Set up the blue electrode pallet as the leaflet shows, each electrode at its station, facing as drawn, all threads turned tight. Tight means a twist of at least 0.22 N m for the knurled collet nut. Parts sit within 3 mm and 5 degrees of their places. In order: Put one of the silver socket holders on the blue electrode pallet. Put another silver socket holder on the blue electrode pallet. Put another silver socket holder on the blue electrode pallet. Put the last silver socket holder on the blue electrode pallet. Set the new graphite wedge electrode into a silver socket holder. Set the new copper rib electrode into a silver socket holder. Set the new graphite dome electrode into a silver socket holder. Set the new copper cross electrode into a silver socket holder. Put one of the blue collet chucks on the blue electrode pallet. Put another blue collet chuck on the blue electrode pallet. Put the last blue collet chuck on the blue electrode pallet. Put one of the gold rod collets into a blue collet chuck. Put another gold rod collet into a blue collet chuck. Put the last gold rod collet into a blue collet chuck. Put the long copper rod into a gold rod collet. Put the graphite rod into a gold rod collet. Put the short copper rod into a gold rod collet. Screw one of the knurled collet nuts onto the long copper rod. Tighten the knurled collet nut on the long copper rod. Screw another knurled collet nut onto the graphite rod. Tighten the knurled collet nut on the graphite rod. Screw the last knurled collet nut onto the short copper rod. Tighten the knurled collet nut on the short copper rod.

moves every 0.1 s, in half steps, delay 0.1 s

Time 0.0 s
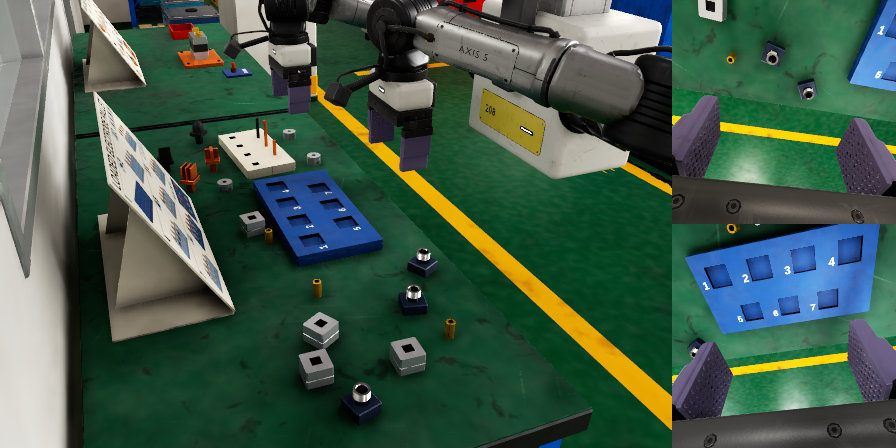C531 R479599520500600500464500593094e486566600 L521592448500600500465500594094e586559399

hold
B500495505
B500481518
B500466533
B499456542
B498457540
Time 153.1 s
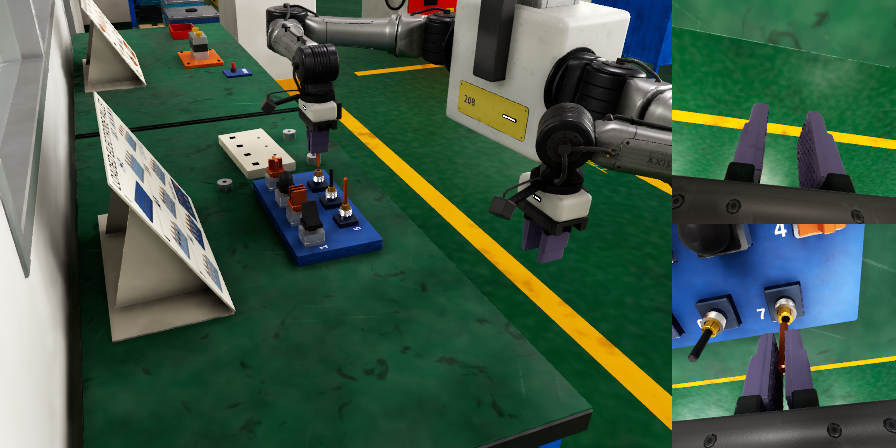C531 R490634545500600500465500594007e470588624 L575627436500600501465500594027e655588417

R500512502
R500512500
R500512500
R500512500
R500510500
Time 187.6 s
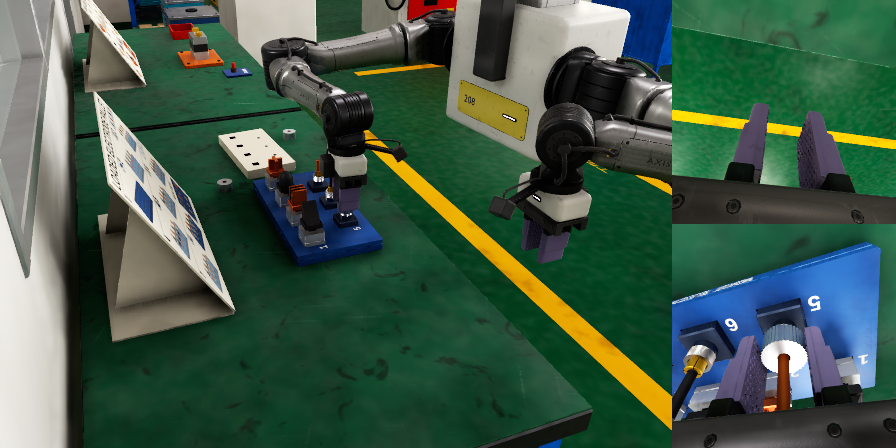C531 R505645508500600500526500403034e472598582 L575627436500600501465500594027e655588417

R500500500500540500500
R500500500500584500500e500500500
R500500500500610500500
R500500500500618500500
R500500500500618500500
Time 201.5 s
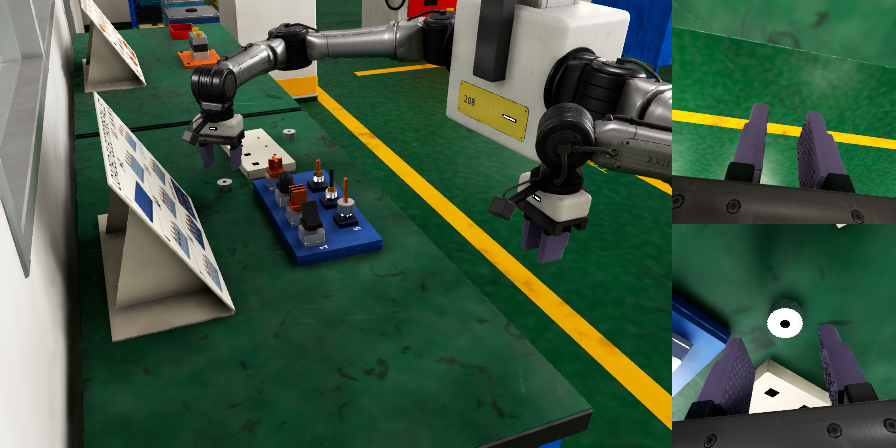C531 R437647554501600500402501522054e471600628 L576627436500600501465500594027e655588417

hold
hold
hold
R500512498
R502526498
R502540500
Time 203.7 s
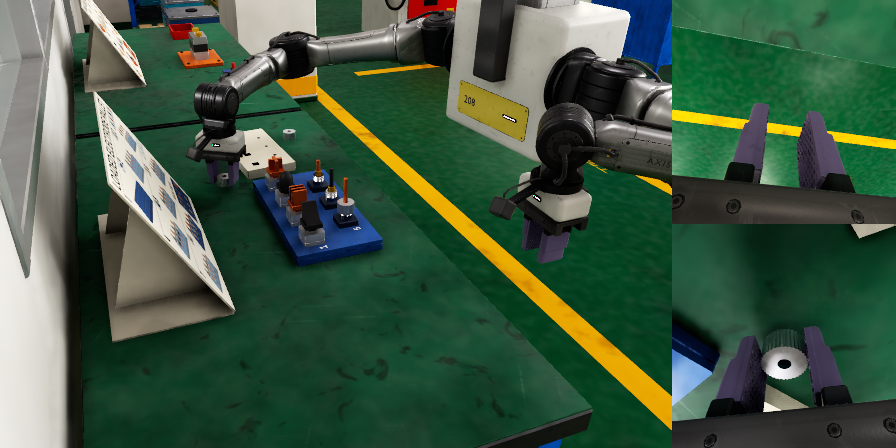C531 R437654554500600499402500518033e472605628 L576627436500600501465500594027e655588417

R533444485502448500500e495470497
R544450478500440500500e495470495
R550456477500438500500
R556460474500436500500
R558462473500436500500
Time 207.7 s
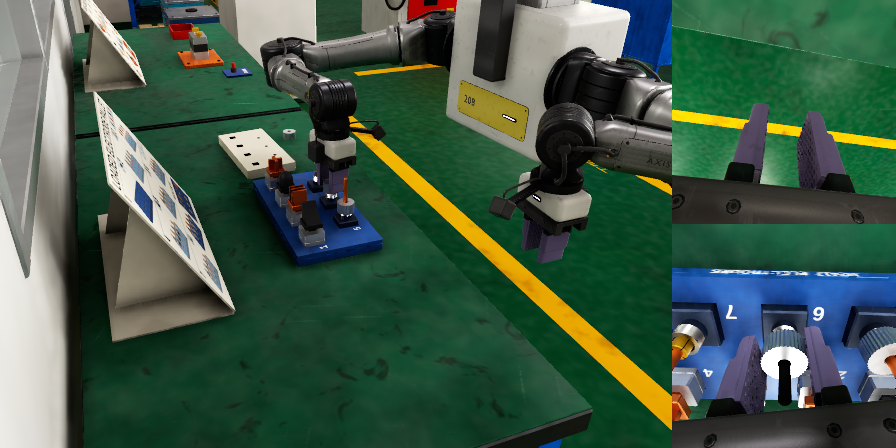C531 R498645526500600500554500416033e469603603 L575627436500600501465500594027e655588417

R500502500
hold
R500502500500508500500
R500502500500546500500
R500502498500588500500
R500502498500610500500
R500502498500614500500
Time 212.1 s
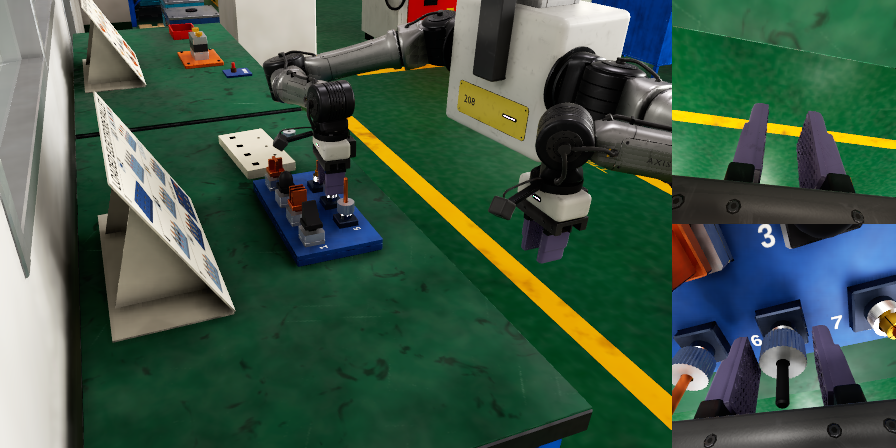C531 R497646526500600500463500593044e471611603 L575627436500600501465500594027e655588417

R500500500500386500500
R500498500500386500500
R500498500500388500500e496480499
R500500500500388500500
R500500500500388500500
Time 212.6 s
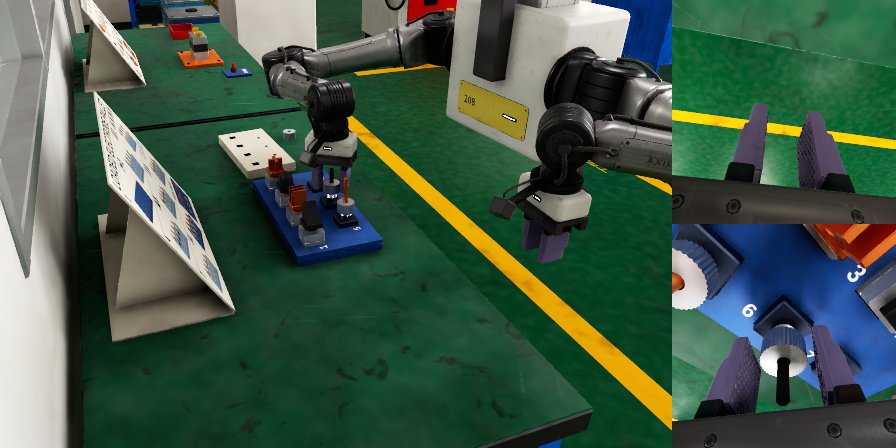C531 R497646526500600500401500515044e470607603 L576627436500600501465500594027e655588417

R500500500500388500500
R500500500500388500500
R500500500500386500500
R500500500500386500500
R500500500500388500500e498486500
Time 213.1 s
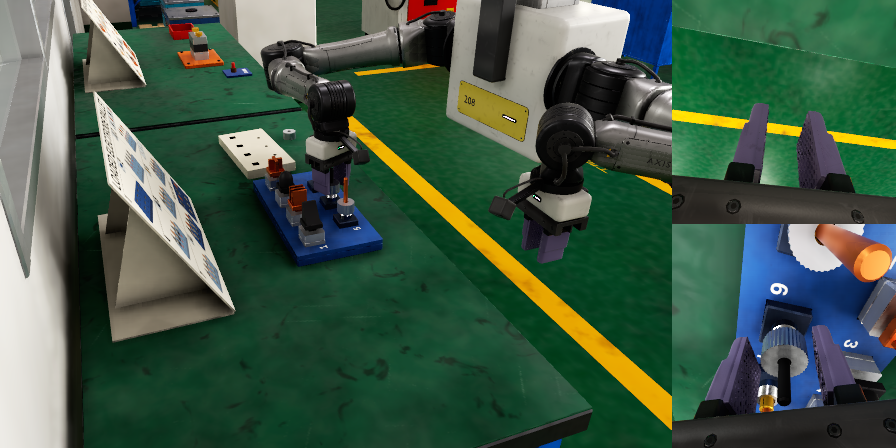C531 R497646526500600500437500422044e470605603 L576627436500600501465500594027e655588417

R500500498500388500500
R500498498500388500500
R500498500500386500500
R502500500500386500500
R502500500500388500500e498486500
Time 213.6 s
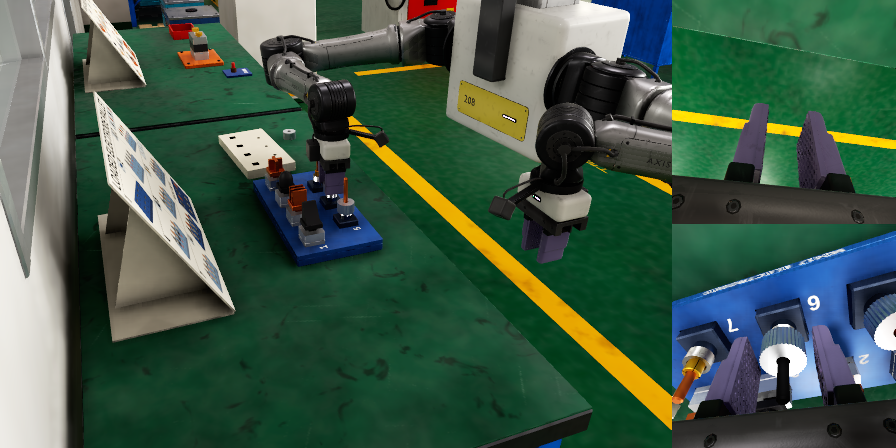C531 R497646526499600500535500406044e469602603 L575627436500600501465500594027e655588417

R500500500500388500500
R498498500500386500500
R500500500500412498460
R500500500500456498460
R500500500500488500460
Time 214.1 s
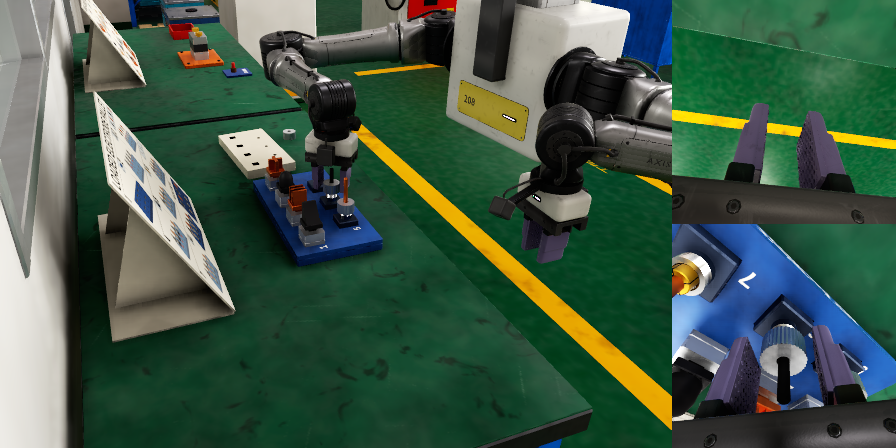C531 R498646526500600500597500477044e469599603 L575627436500600501465500594027e655588417

hold
R500500500500502500462
hold
hold
hold
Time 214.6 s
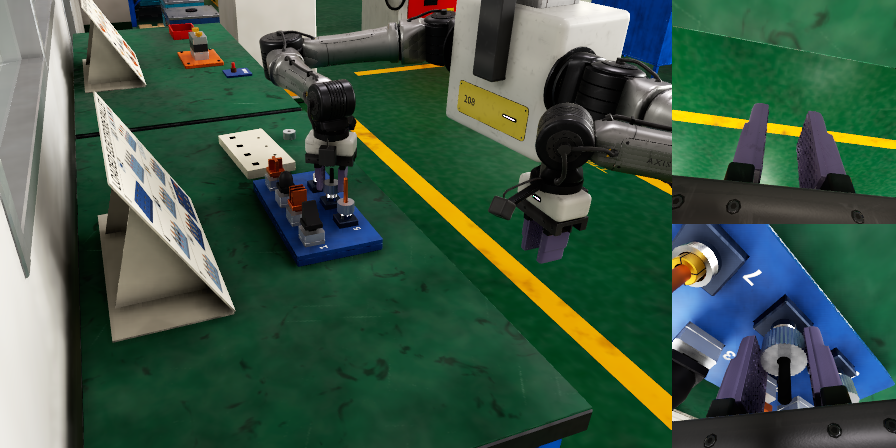C531 R497646526500600500598500481033e469599603 L575627436500600501465500594027e655588417

R500500500500526500500
R500500500500574500500
R500500500500608500500
R500500500500620502500e500504500
R502500500500620502500
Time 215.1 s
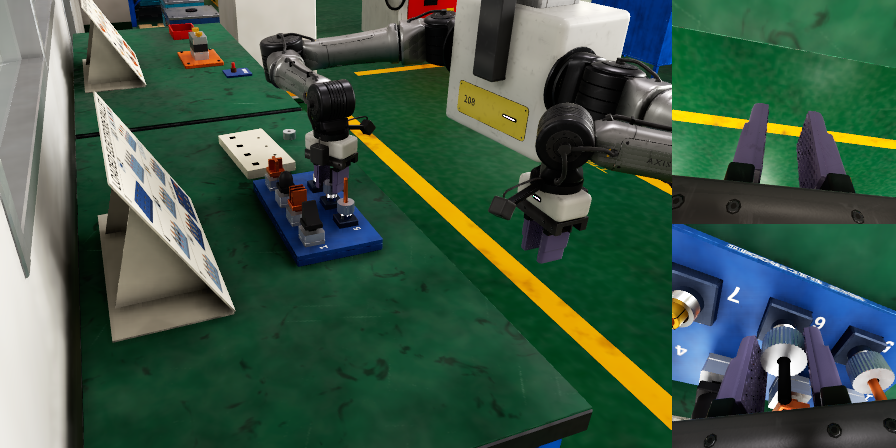C531 R497646526500600500572500431033e469600603 L575627436500600501465500594027e655588417

R502500500500620500500
R500500500500622500500
R500500500500622500500
R502500500500622500500e502508498
R502500500500620500500
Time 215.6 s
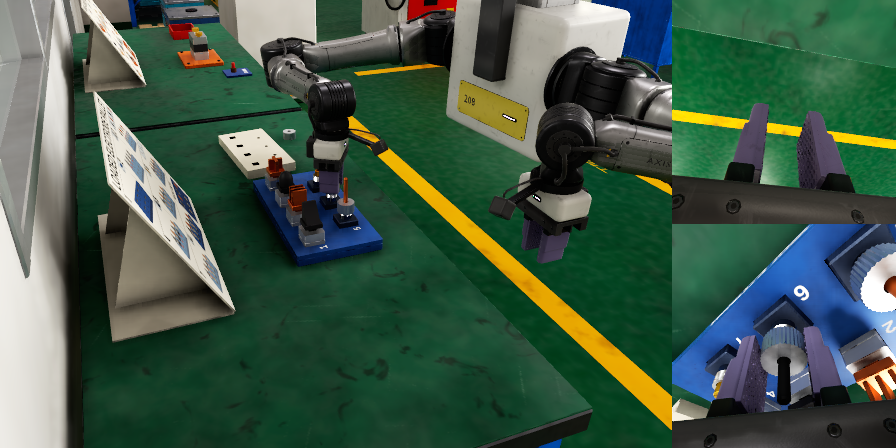C531 R497646526499600500470500405033e469603603 L576627436500600501465500594027e655588417

R502500500500622500500
R502500500500622500500
R502500500500622498500e502510500
R502500500500622498500
R502500500500620498500
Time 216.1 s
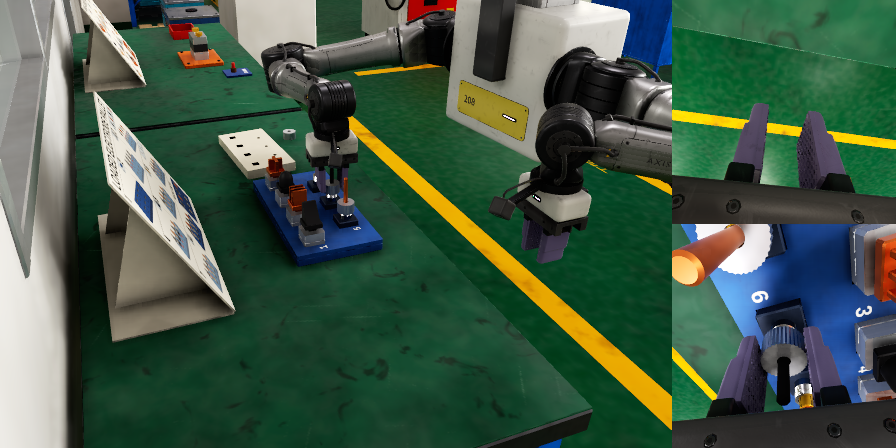C531 R497646526500600500401500485033e470606603 L575627436500600501465500594027e655588417

R502500500500620500500
R502500500500622500500
R502500500500622498500e502512502
R500500498500622498500
R500500498500622498500
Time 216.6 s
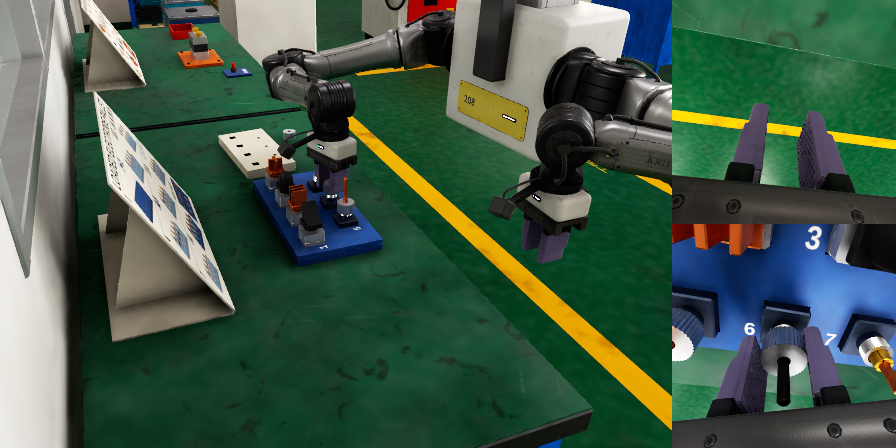C531 R498646526500600500443500582033e471610603 L575627436500600501465500594027e655588417

R500500500500622500500
R500500500500622500500
R500500500500620500500e504512499
R500500500500620500500
R500500500500594500500
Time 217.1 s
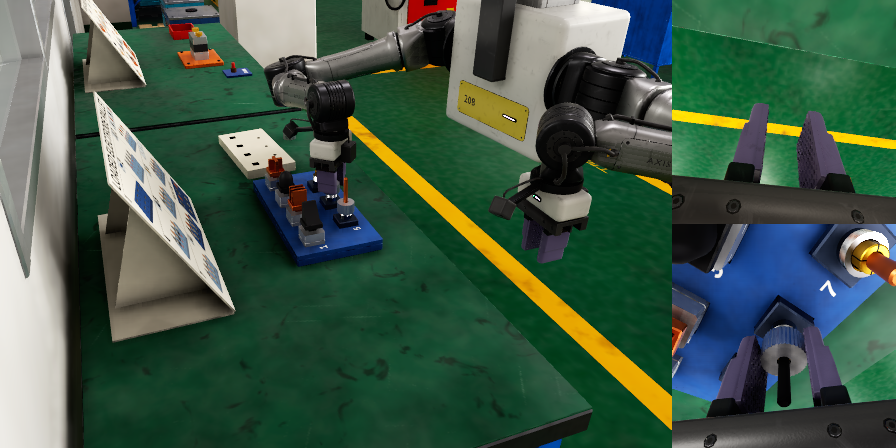C531 R498646526501600500549500587033e472614603 L576627436500600501465500594027e655588417

R500500500500548500500
hold
hold
R500500500500500500511
hold
hold
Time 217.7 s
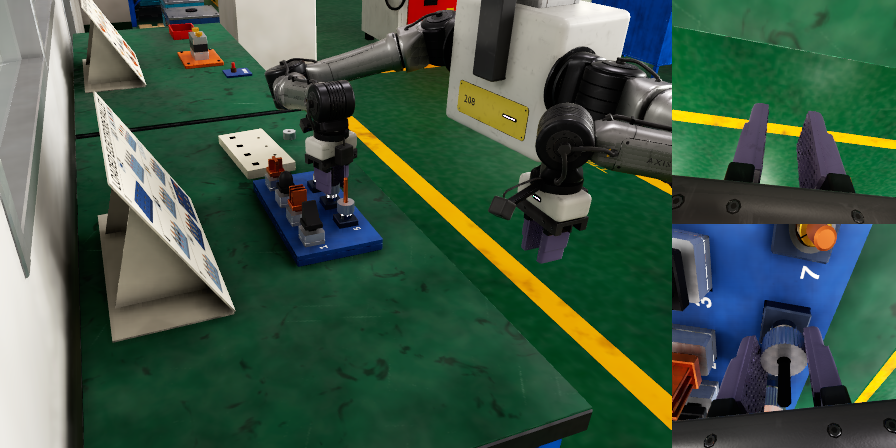C531 R497646526500600500574500567033e472616602 L575627436500600501465500594027e655588417

hold
hold
hold
R500500500500492500500
R500500500500450500500
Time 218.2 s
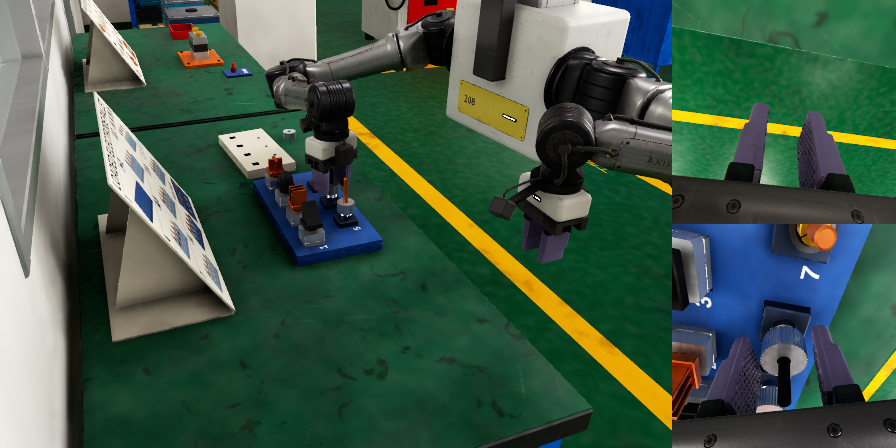C531 R498646526500600500574500568044e472616602 L576627436500600501465500594027e655588417

R500500500500406500500
R500500500500384500500
R500500500500380500500
R500500500500378500500e494478501
R500500500500378500500
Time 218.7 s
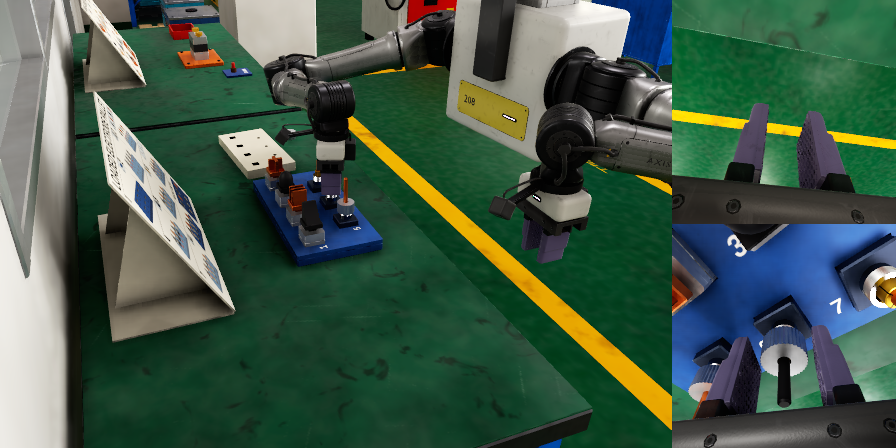C531 R498646526500600500493500600044e471613603 L576627436500600501465500594027e655588417

R500500500500378500500
R500500500500378498500
R500498500500378500500
R500498500500380500500
R500500500500380500500e497482497
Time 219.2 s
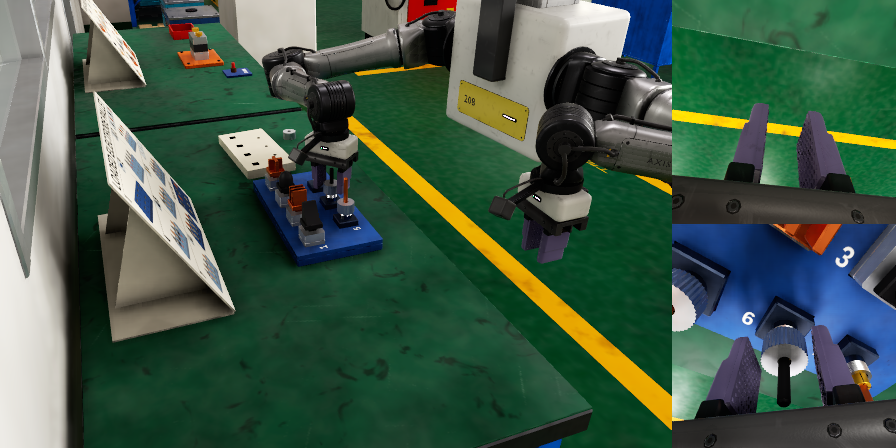C531 R498646526500600500407500537044e470609603 L576627436500600501465500594027e655588417

R500502500500380500500
R500500500500378500500
R500500500500378500500
R500498500500378500500
R500500500500378500500
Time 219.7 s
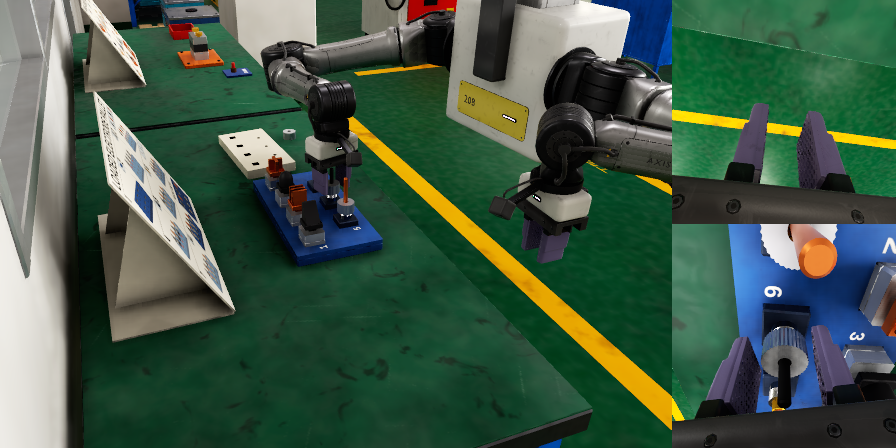C531 R498646526500600501426500433044e470605603 L576627436500600501465500594027e655588417

R500500500500378500500e497482503
R500500500500380500500
R500498500500380500500
R500500500500378500500
R500500500500378500500
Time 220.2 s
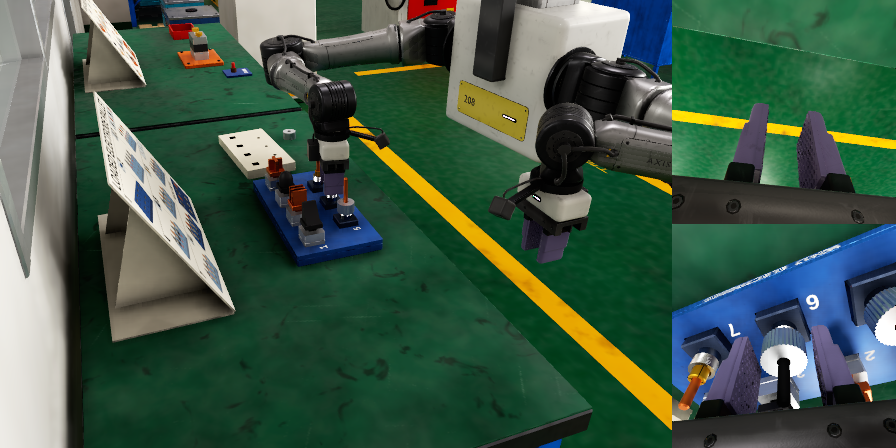C531 R498646526499600500528500404044e469602603 L575627436500600501465500594027e655588417

R500500500500380500500
R500500500500380498500
R500500500500386498460e498488502
R500500500500428500460
R500500500500474500460
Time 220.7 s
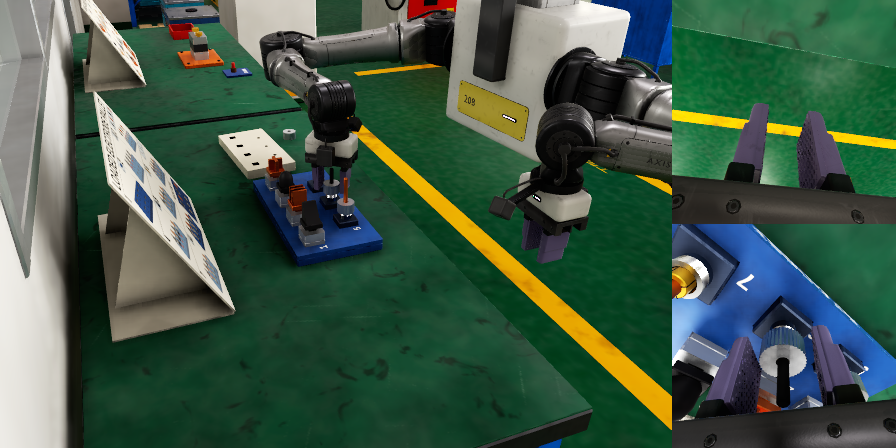C531 R498646526500600500597500477044e469599603 L576627436500600501465500594027e655588417

R500500500500496500460
hold
hold
R500500500500508500500
R500500500500550500500
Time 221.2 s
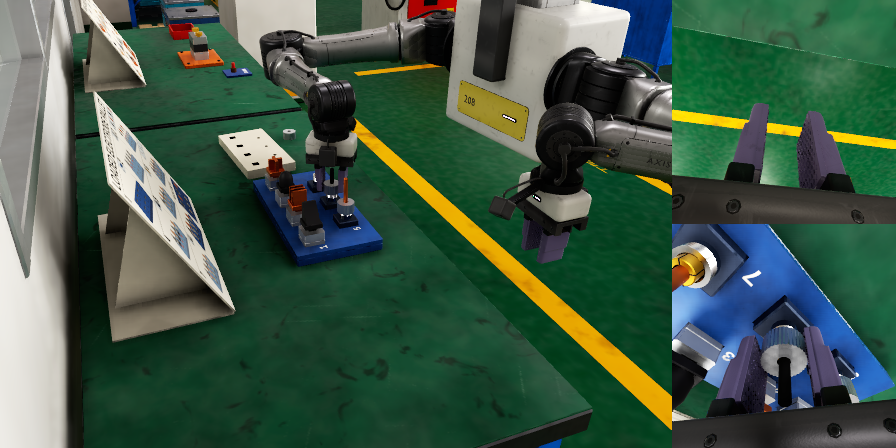C531 R498646526500600500598500481033e469599603 L575627436500600501465500594027e655588417

R500500500500596500500
R500500500500618500500
R500500500500620502500
R500500500500620502500e500504500
R500500500500622500500
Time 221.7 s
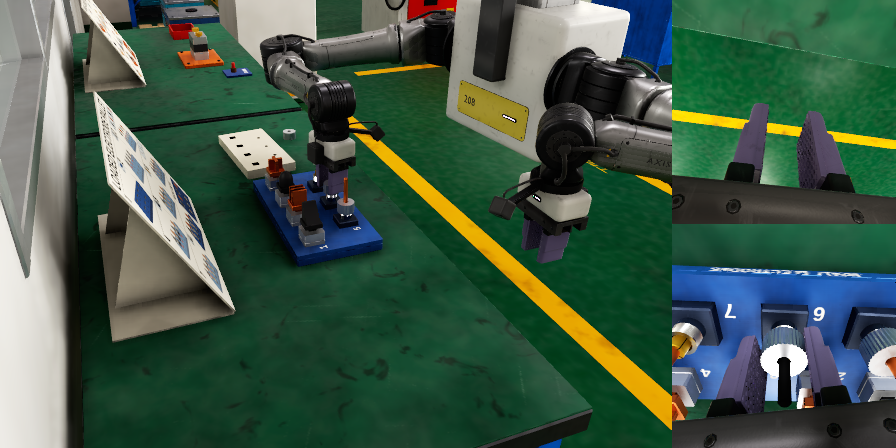C531 R497646526500600500546500411033e469601603 L576627436500600501465500594027e655588417

R500500500500622500500
R500500500500616500500
R502500500500588500500
R502500500502558500500
R502500500502544500500
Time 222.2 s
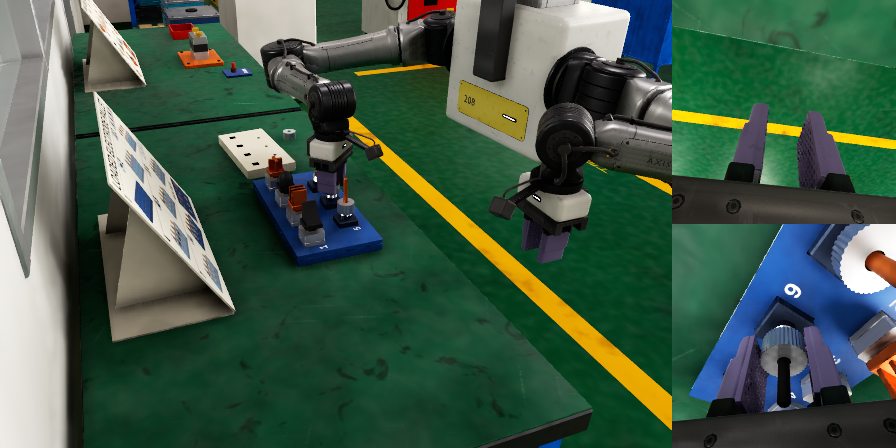C531 R497646526499600500454500411033e469604603 L575627436500600501465500594027e655588417

R500500500500540500500
R500500500500540500500
R500500500500546500500e500500500
R502500500500572500500
R502500500500602500500
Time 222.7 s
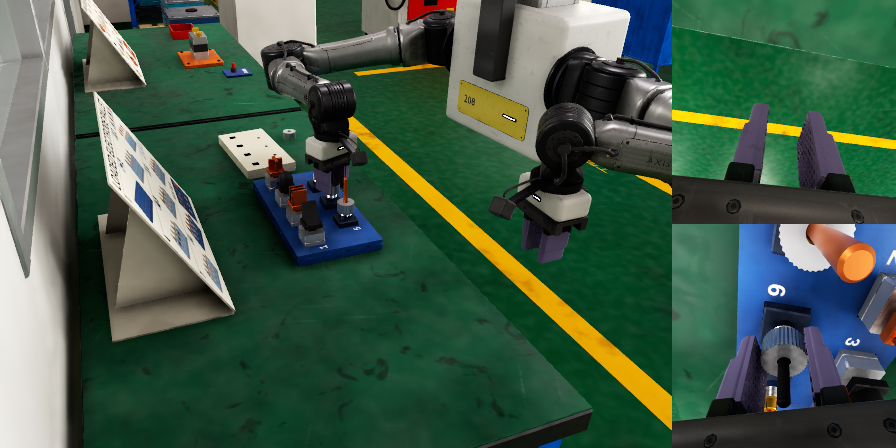C531 R497646526500600501422500438033e470605603 L575627436500600501465500594027e655588417

R502500500500618500500
R502500500500620498500e502510500
R502500500500622498500
R502500500500616498500
R502500500500588500500
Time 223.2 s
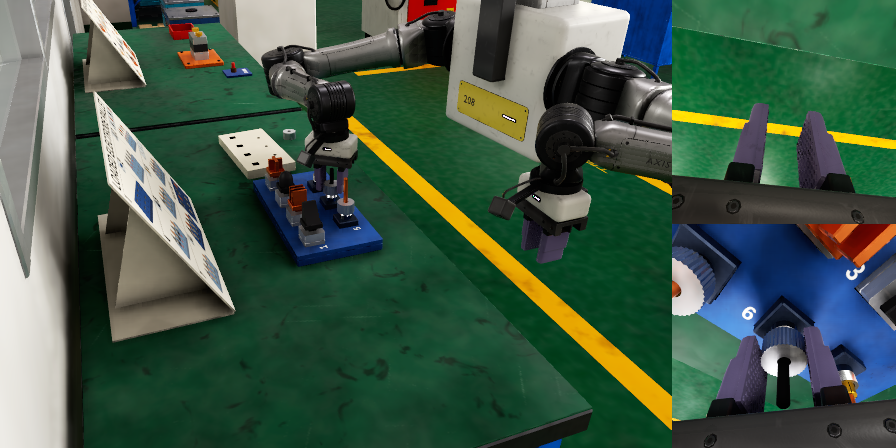C531 R497646526500600501408500540033e470608603 L575627436500600501465500594027e655588417

R502500500500558500500
R500500500500544500500
R500500500500540498500
R500500500500540500500
R502500500500546500500
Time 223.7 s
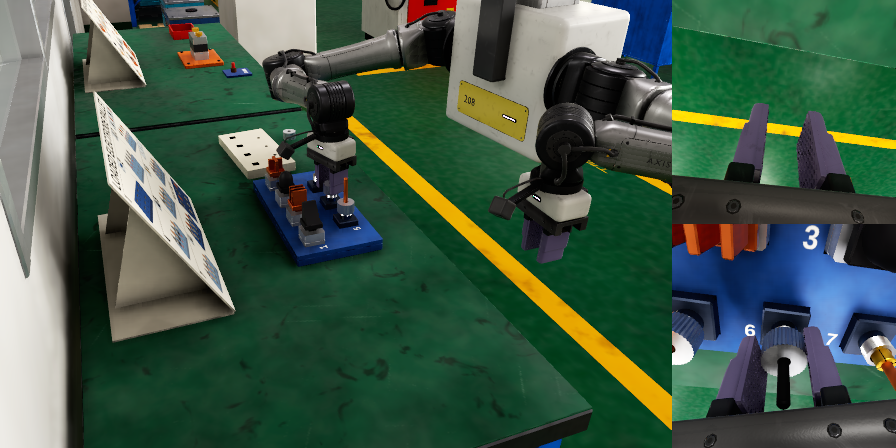C531 R497646526501600500440500580033e471610603 L575627436500600501465500594027e655588417

R502500500500572500500e500504502
R502500500500602500500
R502500500500618500500
R502500500500622500500
R500500500500622500500
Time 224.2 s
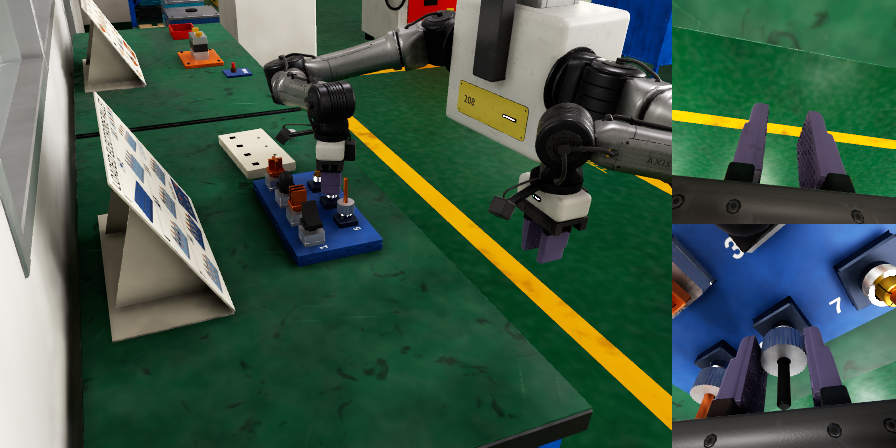C531 R498646526500600500518500598033e471613603 L575627436500600501465500594027e655588417

R500500500500612500500e504512499
R500500500500572500500
hold
hold
R500500500500500500500
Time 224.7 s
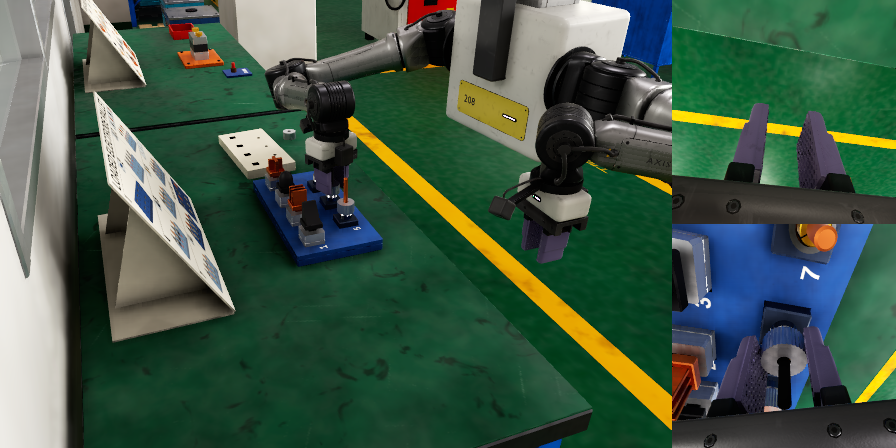C531 R498646526500600500574500567033e472616602 L575627436500600501465500594027e655588417

R500500500500500500511
hold
hold
hold
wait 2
R500500500500492500500
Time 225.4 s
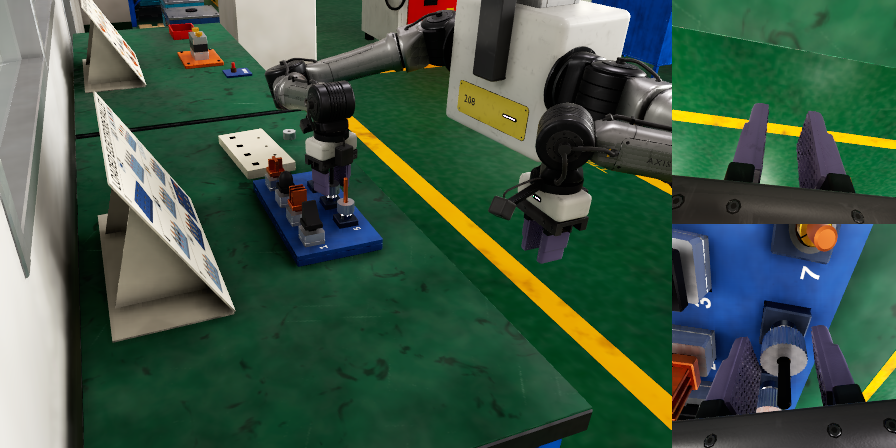C531 R498646526500600500574500567044e472616603 L576627436500600501465500594027e655588417

R500500500500454500500
R500500500500412500500
R500500500500392500500
R500500500500388500500
R500500500500388500500
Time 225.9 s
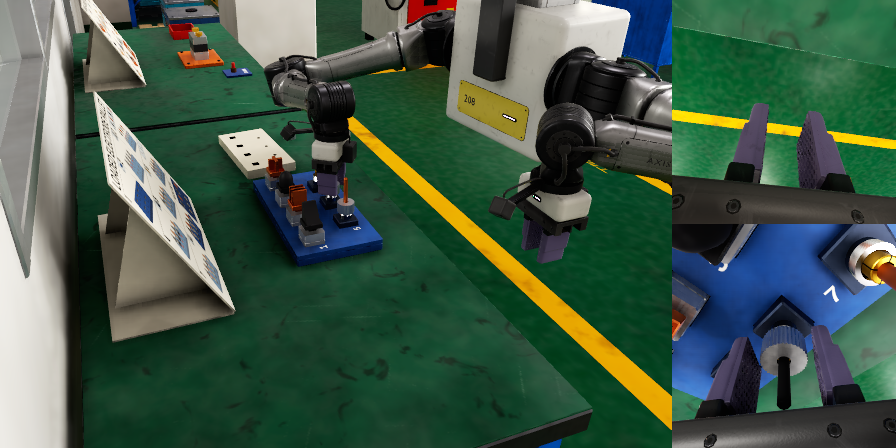C531 R498646526500600500520500598044e472614603 L575627436500600501465500594027e655588417

R500500500500386500500
R500500500500386498500e495482503
R500500500500388498500
R500500500500388500500
R500498500500386500500
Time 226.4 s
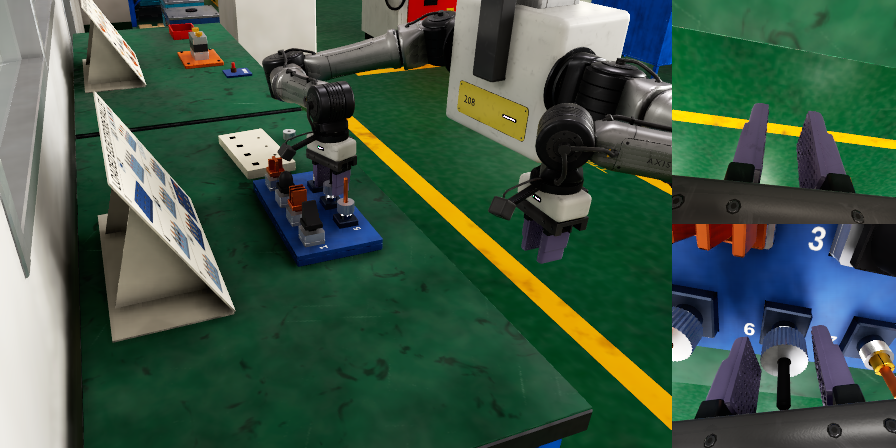C531 R498646526501600500425500567044e471610603 L575627436500600501465500594027e655588417

R500500500500386500500
R500500500500388500500e496482501
R500500500500388500500
R500498500500386500500
R500500500500386500500
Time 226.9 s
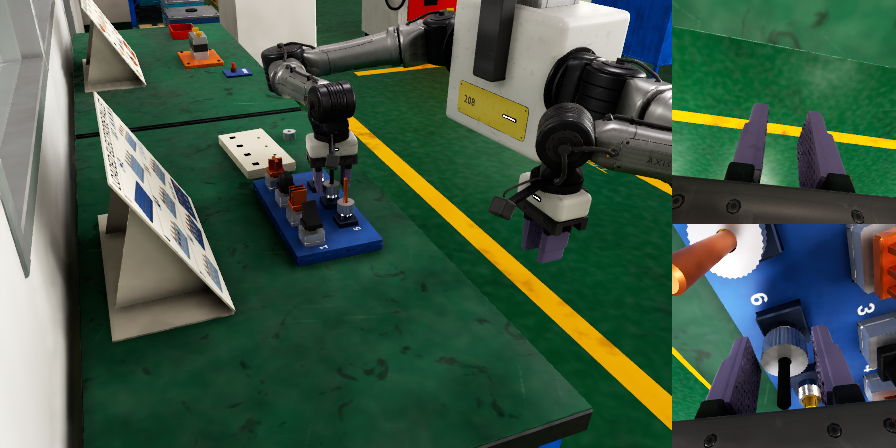C531 R498646526500600501405500469044e470606603 L575627436500600501465500594027e655588417

R500500500500388500500
R500500500500388500500
R500500500500388500500e498482498
R500500500500388500500
R500500500500386500500
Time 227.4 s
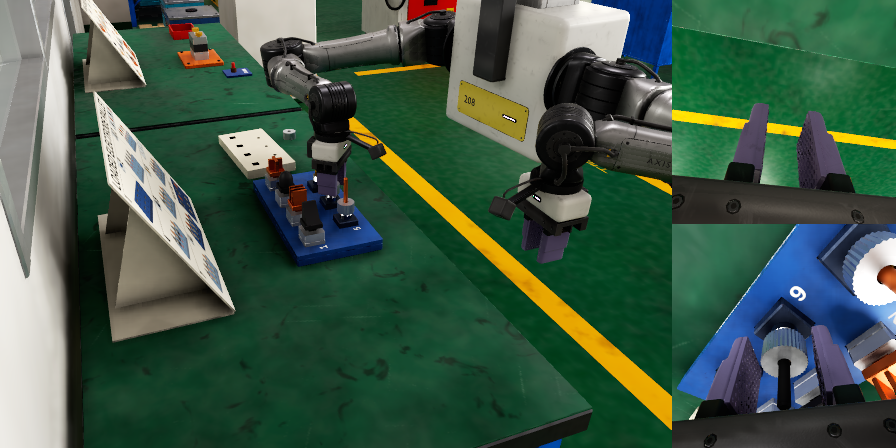C531 R498646526499600501478500402044e469603602 L576627436500600501465500594027e655588417

R500500500500386498500
R500500500500388498500
R500500500498388500500
R500500500498386500500
R500500500500388500500
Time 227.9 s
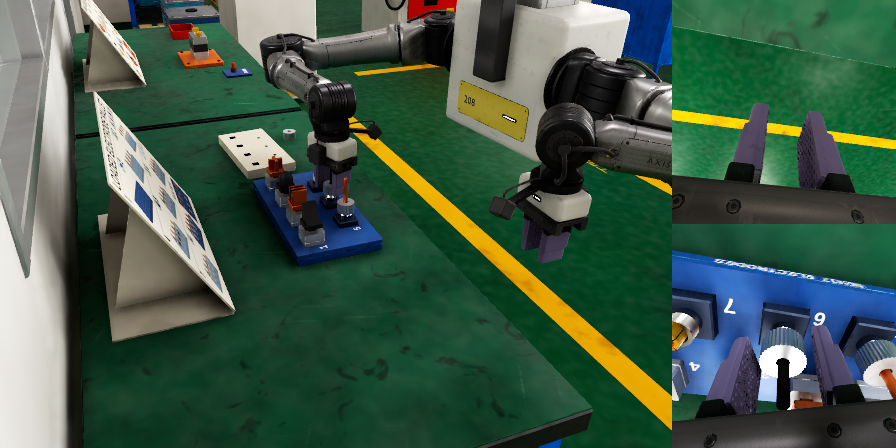C531 R498646526500600499573500432044e469601603 L575627436500600501465500594027e655588417

R500500500500396500460e498482500
R500500500500434500460
R498498500500474500460
hold
R500500500500500500460
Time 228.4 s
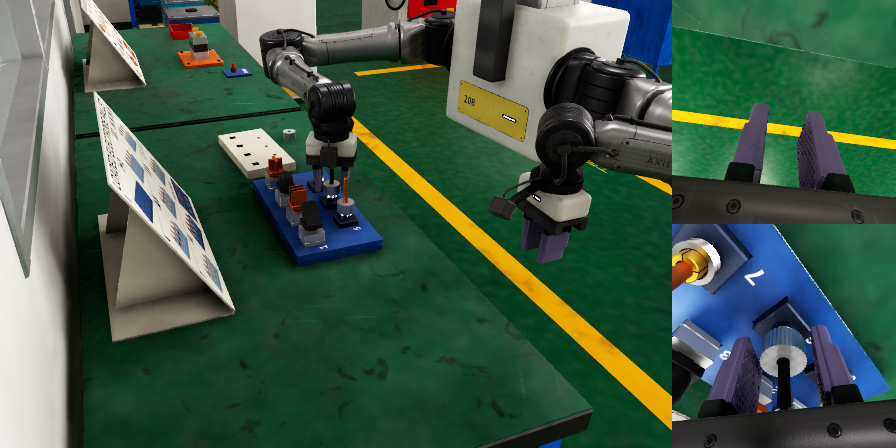C531 R498646526500600499599500487038e469598603 L575627436500600501465500594027e655588417

R500500500500502500466
R500500500500510500500
R500500500500550500500
R500500500500594500500
R500500500500616500500
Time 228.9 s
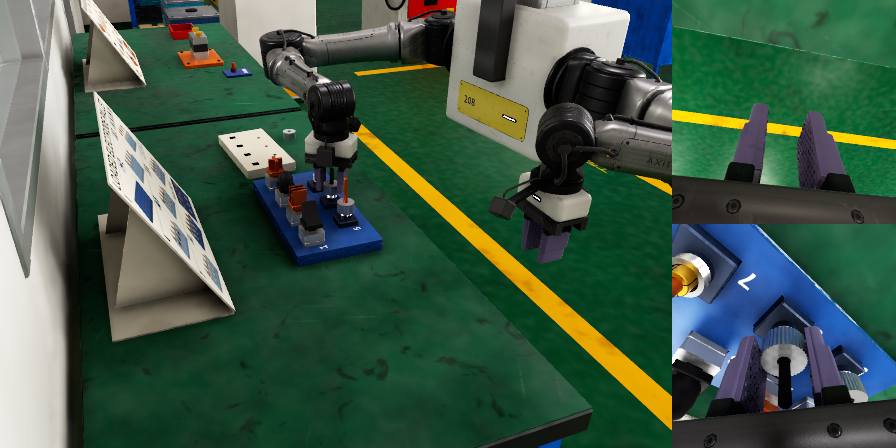C531 R497646526500600499593500463033e469598603 L575627436500600501465500594027e655588417

R500500500500620500500
R502500500500622500500
R502500500502622500500
R502500500502620500500
R502500500500622500500e502506498
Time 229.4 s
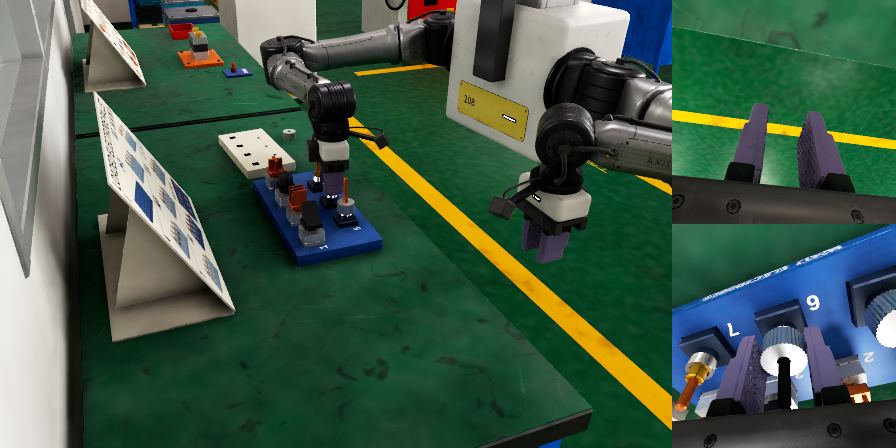C531 R497646526500600500508500400033e469602603 L575627436500600501465500594027e655588417

R502500500500622500500
R500500500500622500500
R502500500500620500500
R502500500500622500500
R502500500500622498500e502510500
